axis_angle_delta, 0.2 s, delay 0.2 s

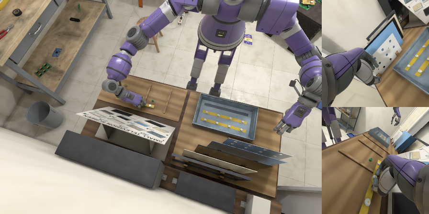R 488 -345 867, 0 9 -100, 0 100 9, 1, tips 18 36 105, 18 60 107, 7 44 68, -10 41 61. L 462 360 1015, 21 0 -98, -92 34 -19, 30, tips 15 -25 124, 23 -70 126, 7 -70 125, -10 -40 67. Camera 836 -28 1853, -34 -18 -92, -31 95 -7

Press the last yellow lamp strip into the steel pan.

right position: -0.1 0.8 1.9; rotation: -0.13 -0.99 -0.01 1.5; gripper: 0.0; thumb: 0.0 0.2 -0.1; index: 0.0 -0.2 -0.1; middle: 0.0 0.0 -0.3; ring: 0.0 0.1 -0.2
left position: 0.0 0.0 0.0; gripper: 3.0; thumb: 0.0 0.0 0.0; index: 0.0 0.0 -0.1; middle: 0.0 0.0 0.0; ring: 0.0 0.0 0.0
